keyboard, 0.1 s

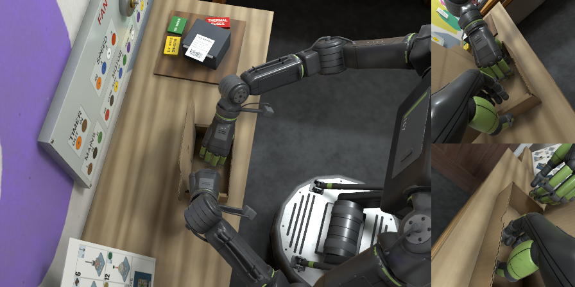R 20 1155 463, -10 99 2, -27 -1 -96, 34, tips 15 22 124, 21 70 125, 4 72 125, -13 72 121, -28 74 109. L -9 1087 323, -6 100 1, -8 0 -100, 24, tips 15 -29 124, 21 -67 125, 4 -67 125, -12 -67 121, -28 -69 109. Base. Camera 1973, 1 92 39, 100 -1 0

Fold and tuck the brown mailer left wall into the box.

R> z3 L> f1 s3 l1 x1 thumb 0 -1 0
